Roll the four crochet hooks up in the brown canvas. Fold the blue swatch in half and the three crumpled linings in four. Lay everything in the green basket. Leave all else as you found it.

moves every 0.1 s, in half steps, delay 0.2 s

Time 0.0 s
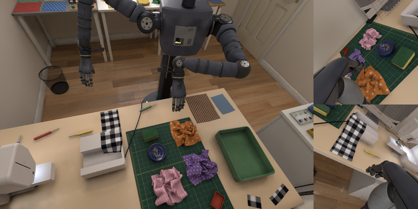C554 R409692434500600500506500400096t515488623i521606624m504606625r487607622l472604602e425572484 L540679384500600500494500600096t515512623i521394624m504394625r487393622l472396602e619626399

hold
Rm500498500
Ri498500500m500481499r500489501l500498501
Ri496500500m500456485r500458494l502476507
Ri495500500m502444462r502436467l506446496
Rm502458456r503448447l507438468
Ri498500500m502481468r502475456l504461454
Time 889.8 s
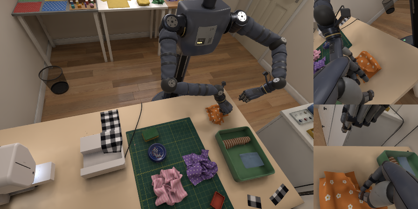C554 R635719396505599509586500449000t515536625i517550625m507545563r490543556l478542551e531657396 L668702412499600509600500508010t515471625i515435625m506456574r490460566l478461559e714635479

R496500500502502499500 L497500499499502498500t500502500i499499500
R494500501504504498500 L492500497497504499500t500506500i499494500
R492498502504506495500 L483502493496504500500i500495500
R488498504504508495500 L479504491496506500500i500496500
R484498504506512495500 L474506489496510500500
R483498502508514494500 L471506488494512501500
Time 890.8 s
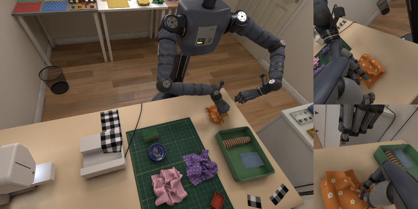C554 R630718398514598515579498438000t515536625i517550625m507545563r490543556l478542551e523662399 L660704409500600502600500498018t515476625i515430625m506456574r490460566l478461559e712638474

R482498505507514492500 L473514491494510501500
R482498505508514494500 L475516491494510501500
R482498505510514493500 L476516492492512502500e492506484
R482498505509512491500 L476516492492512502500
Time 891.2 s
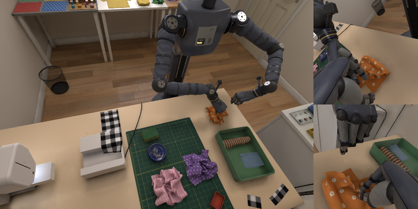C554 R627718399521596518572497431000t515536625i517550625m507545563r490543556l478542551e518663401 L655706407500600498600500490018t515477625i515430625m506456574r490460566l478461559e710641471

R482498505507512492500 L478516493493510499500
R482498505508514494500 L477518494493510499500
R482498505507514492500 L477518494494510501500
R483498507507514492500 L478520493
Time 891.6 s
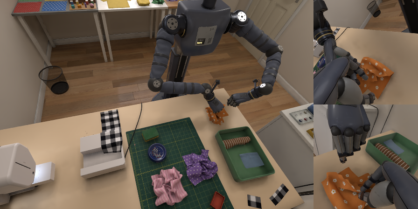C554 R623717400530593522564498423000t515536625i517550625m507545563r490543556l478542551e511666405 L649710405499600492598500481018t515477625i515430625m506456574r490460566l478461559e708643467

R482498505508514494500 L479524495498502501500
R484498504509514491500 L479526495
R484498504507512492500 L482524496
R487498505506510495500 L487520496
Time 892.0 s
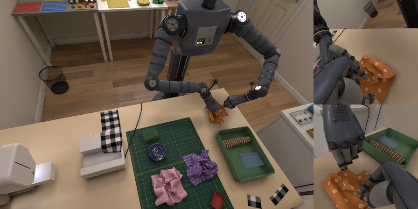C554 R620716401537590524556499417000t515536625i517550625m507545563r490543556l478542551e506669410 L644715403498599490597500477018t515477625i515430625m506456574r490460566l478461559e705646464

R490500503504508495500 L492516497
R495500503 L495510498
R498500501502502499500 L498506501
R498500501
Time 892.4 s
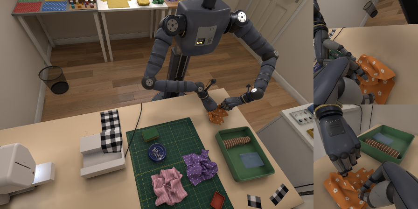C554 R617716402543587524550500413000t515536625i517550625m507545563r490543556l478542551e503670412 L642719402498599490597500477018t515477625i515430625m506456574r490460566l478461559e703649463

L500500500
hold
hold
hold
hold
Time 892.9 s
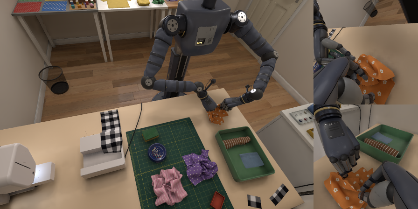C554 R617716402543587525549500413000t515536625i517550625m507545563r490543556l478542551e503670412 L642720402498599490597500477018t515477625i515430625m506456574r490460566l478461559e703649463

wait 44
L502500499500504500500t501499500i500501500
L506500499500508500500
L511500494499512498500t500499500
L512500494500516500500
L512500494500520500500
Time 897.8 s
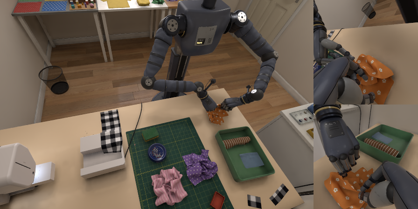C554 R617716402543587525549500413000t515536625i517550625m507545563r490543556l478542551e503670412 L643720402497599489596499472017t515476625i515431625m506456574r490460566l478461559e703649462

L512500494500524500500
L514502493500524500500
L512504494500524500500
L510504497502526499500
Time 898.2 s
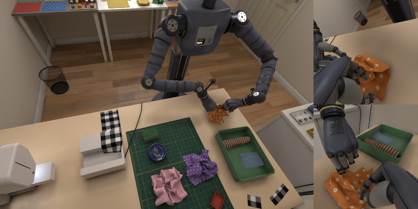C554 R617716402543587525549500413000t515536625i517550625m507545563r490543556l478542551e503671412 L646720400495599490590500457017t515476625i515431625m506456574r490460566l478461559e700649458

L506504499502526499500
L505506497500524500500e487494475
L504508498499524498500
L504508498499526498500
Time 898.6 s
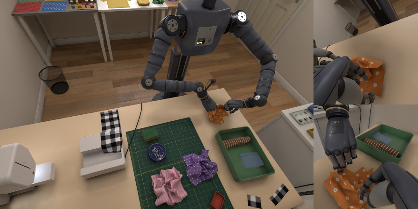C554 R617716402543587525549500413000t515536625i517550625m507545563r490543556l478542551e503670412 L647721400494599491580500441017t515476625i515431625m506456574r490460566l478461559e697649454

L502508499500526500500
L502508499500524500500
L500510500502524499500
L497512504502520499500
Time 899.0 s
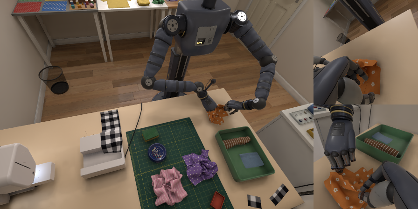C554 R617716402543587525549500413000t515536625i517550625m507545563r490543556l478542551e503670412 L648723400492599492568500427017t515476625i515431625m506456574r490460566l478461559e694649450

L494514510500512500500
L494514514500506500500
L494512514
L496506509
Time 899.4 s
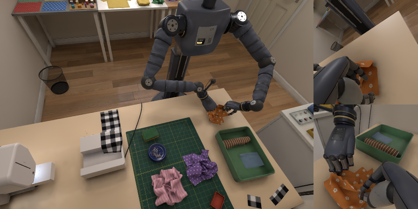C554 R617716402543587525549500413000t515536625i517550625m507545563r490543556l478542551e503670412 L647726401492599494560500420017t515476625i515431625m506456574r490460566l478461559e692650448

hold
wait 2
L500502500
L498510501
L498516501
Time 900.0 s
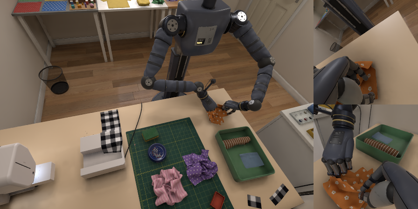C554 R617716402543587525549500413000t515536625i517550625m507545563r490543556l478542551e503670412 L646727402492599494560500420017t515476625i515431625m506456574r490460566l478461559e692651449

L500516500
hold
hold
hold
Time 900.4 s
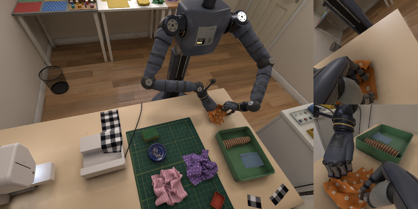C554 R617716402543587525549500413000t515536625i517550625m507545563r490543556l478542551e503670412 L646729402492599494560500420017t515475624i515431625m506456574r490460566l478461559e691652449

Lt500501500
L500504500
hold
hold
Lt501500500
Lt500495500i500504500
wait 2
Lt500495500i500505500
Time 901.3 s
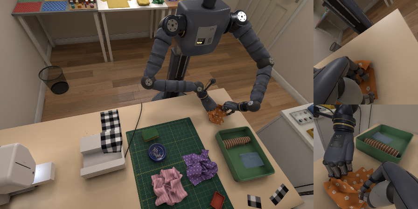C554 R617716402543587525549500413000t515536625i517550625m507545563r490543556l478542551e503670412 L646729402492599494560500420014t515474624i515433625m506456574r490460566l478461559e691652449

Lt500495500
Lt500495500i500505500
Lt500494500i500506500
Lt501494500i501506500
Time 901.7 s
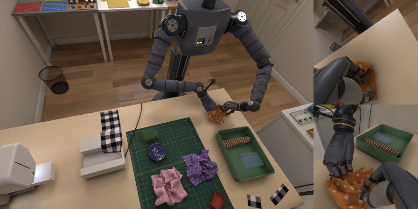C554 R617716402543587525549500413000t515536625i517550625m507545563r490543556l478542551e503670412 L646729402492599494560500420009t515470625i515436626m506456574r490460566l478461559e691652449

Lt501494500i501506500
Lt500494499i501507499
R502500499 Lt500494499i501508499
Li501508499
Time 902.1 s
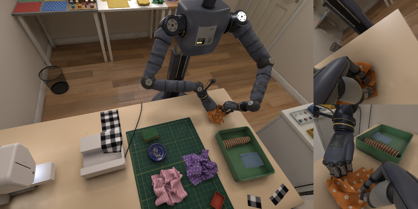C554 R617716402543587525549500413000t515536625i517550625m507545563r490543556l478542551e503670412 L646729403491599494559500420000t515464625i516441626m506456574r490460566l478461559e691652449

Lt500496500
Lt500496500i501507499
Lt500495500i500503499
Lt500495500
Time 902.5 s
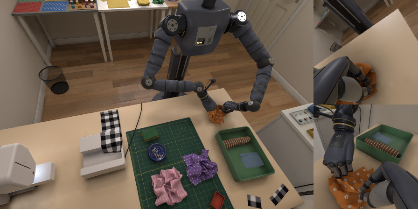C554 R617716402543587525549500413000t515536625i517550625m507545563r490543556l478542551e503670412 L646729403491599494559500420000t515461625i516445626m506456574r490460566l478461559e691652449

Lt501493498i501509498r500500499
L502504499t502489496i502513496m500500497r500500497l501500498
Lt503487495i503516495
Lm500500497r500500497l501499497
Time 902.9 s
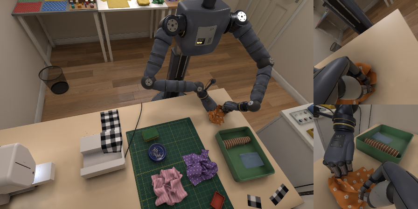C554 R617716402543587525549500413000t515536625i517550625m507545563r490543556l478542551e503671412 L646729402491599494560500420000t513460625i516445626m506456573r490460565l478461559e691652449

Lm500500497r500500497
L503506501i502515495m500500497l501500498
Lt502485495m500500497r500500497l500500498
Lm500500497l500500498
L503504501m500500497r500499497l500500498
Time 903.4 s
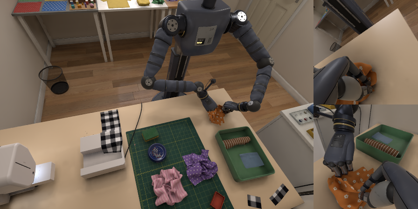C554 R617716402543587525549500413000t515536625i517550625m507545563r490543556l478542551e503670412 L646729402491599494559500420000t514460625i517447626m506456569r490460561l479460556e691652449

Lm500500497r500499497l500499498
L502506499m500500497l500499498
Lm500499498l500499498
Lm500499498r499499499
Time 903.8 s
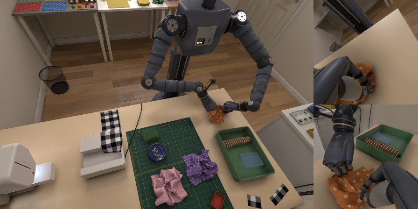C554 R617716402543587525549500413000t515536625i517550625m507545563r490543556l478542551e503670412 L646729402492599494559500420000t514461625i517447626m506456565r490459558l479459553e691652449

L503504501l500499499
hold
L503506501r500499499
hold
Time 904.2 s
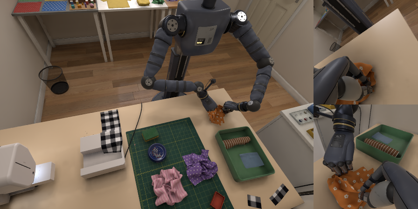C554 R617716402543587525549500413000t515536625i517550625m507545563r490543556l478542551e503671412 L646729402492599494559500420000t514461625i517447626m506455563r490458556l478458551e691652449

hold
hold
Lr500499500
hold
hold
hold
L503504501
hold
L502506499
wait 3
L503504501
Lt502482494i502517494
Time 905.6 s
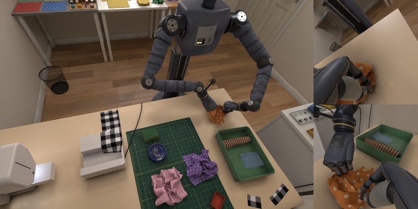C554 R617716402543587525549500413000t515536625i517550625m507545563r490543556l478542551e503670412 L646729402492599494559500420000t514461625i517447626m506455563r490457556l478458551e691652449

Lt504475490i504524490m500500501
Lt504473489i504525489
Li505525488
Li505525488m500500499
L502502499499498498500
L502500499499496498500
L503494501502492499500
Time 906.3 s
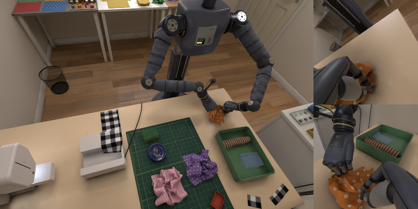C554 R617716402543587525549500413000t515536625i517550625m507545563r490543556l478542551e503670412 L646729403492599494560500420000t513460625i516447626m506455563r490457556l478458551e691652449

L503488501502488499500
L504484500502486499500
L504482500502484499500t504476490i504523490
L504480503502484499500t503483494i503516494
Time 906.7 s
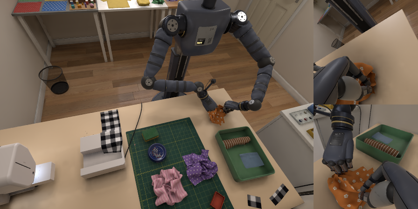C554 R617716402543587525549500413000t515536625i517550625m507545563r490543556l478542551e503670412 L647727403493600494566500425000t513460625i516447626m506455562r490457556l478458551e693651450

L504480503501484497500t503486495i502514495
L503482501501484497500
L504482500502484499500
L503484501502484499500
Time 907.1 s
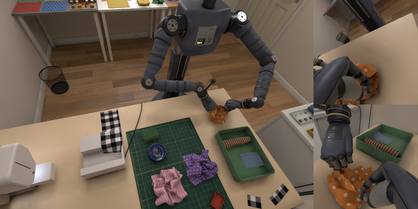C554 R617716402543587525549500413000t515536625i517550625m507545563r490543556l478542551e503670412 L648722403496600494575499434000t513461625i516447626m506455562r490457556l478458551e696649453

L503488501502486499500
L503490501502492499500
L503494501502494499500
L500496500
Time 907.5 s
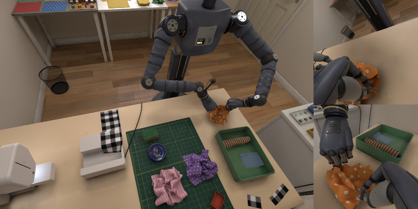C554 R617716402543587525549500413000t515536625i517550625m507545563r490543556l478542551e503670412 L648720403497600495580500441000t513461625i516448626m506455562r490457556l478458551e698648455

hold
hold
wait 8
R497496499 L501496502500496500500
R496490497498498501500 L503490501500492500500
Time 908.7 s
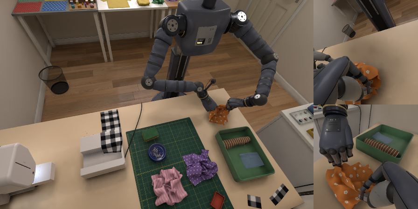C554 R617716402543587525549500413000t515536625i517550625m507545563r490543556l478542551e503670412 L648719403497600496582500442000t513461625i516448626m506455562r490457556l478458551e699648455

R496486497 L503486501502488499500
R496486497 L503484501502486499500
R495486496499500503500 L502484499500486500500
R495484496499498503500 L502482499500486500500
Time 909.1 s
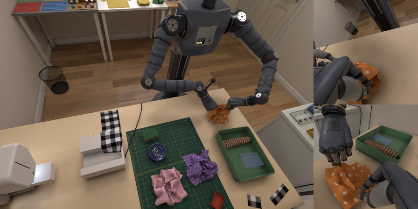C554 R617713401543587524550500413000t515536625i517550625m507545563r490543556l478542551e502669411 L649717403498600496586500449000t513461625i516448626m506455562r490457556l478458551e700647457

R494482497 L503482501502484499500
R494482497499498503500e495484487 L503482501502482499500
R495482494e499482485 L504480500503482501500
R496480493498498501500 L504478500503482501500
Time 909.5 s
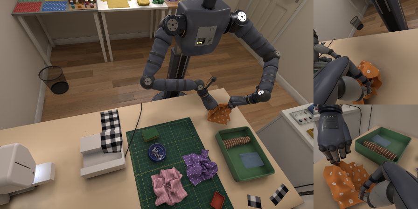C554 R615710401541588524551500414000t515536625i517550625m507545563r490543556l478542551e502667409 L650713403499600497591500459000t513461625i516448626m506455562r490457556l478458551e703646460

R495478494499498503500 L504478500502482499500
R494478492499498503500 L504478500502480499500e515482512
R494478492499498503500 L502476499502480499500
R495476491499498503500 L504474498502478499500
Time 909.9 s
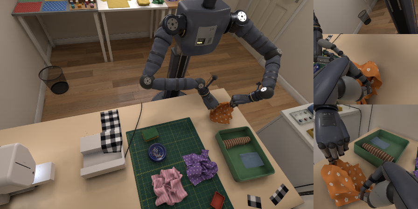C554 R614706399539589524552500415000t515536625i517550625m507545563r490543556l478542551e501664407 L651708403500600499596500473000t513461625i516448626m506455562r490457556l478458551e706643463

R495476491499498503500 L504474500502478499500
R495474491496498502500 L504474500500478500500
R495474491496496502500 L504472498501480502500
R495474491499496503500 L503472496503480501500
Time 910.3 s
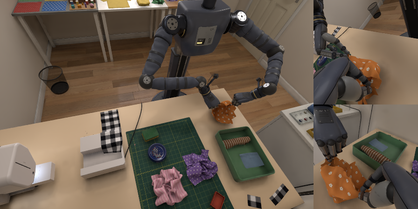C554 R613700397537590523553500415000t515536625i517550625m507545563r490543556l478542551e500661404 L651703403500600499599500489000t513461625i516448626m506455562r490457556l478458551e709640466

R494472489499498503500 L503472496503480501500
R494472488499498503500 L506472495502480499500
R495472487 L505470493502482499500
R495472487499498503500 L505468493503482501500
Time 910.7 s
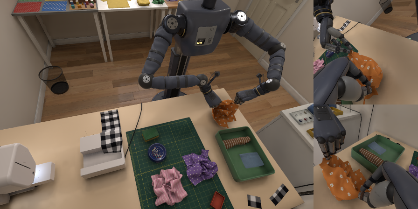C554 R612695395535591523555500417000t515536625i517550625m507545563r490543556l478542551e500657402 L652697402500600501600500504000t512461625i516448626m506455562r490457556l478458551e711637469

R496470484498496501500e499472485 L504470491503480501500
R496470484498496501500 L506470490501480502500
R496470484499498503500 L505468488500480500500
R497470486499498503500 L506468490502480499500
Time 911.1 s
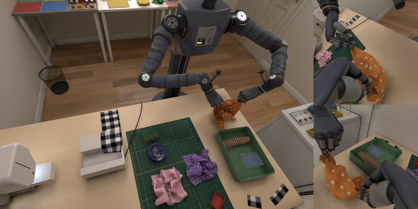C554 R611688391534591523557500418000t515536625i517550625m507545563r490543556l478542551e499652399 L653690400499600502598500518000t512461625i516448626m506455562r490457556l478458551e712635470

R498470483497496504500 L505470488503480501500
R498472483 L505470488503480501500
R499472485498498501500 L505472488503480501500
R499474485498498501500 L505472488500480500500
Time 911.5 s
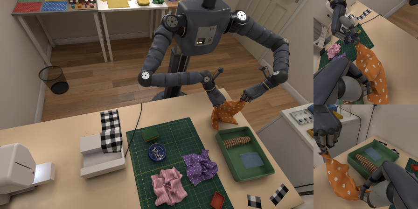C554 R610683388531592523558500419000t515536625i517550625m507545563r490543556l478542551e500648397 L654684398499600504595500531000t512461625i516448626m506455562r490457556l478458551e713633471

R501474484499498503500 L505472488500482500500
R502474486499498503500 L503472489500486500500
R502474486499498503500 L503474489503488501500
R502476486498498501500 L505474488503488501500
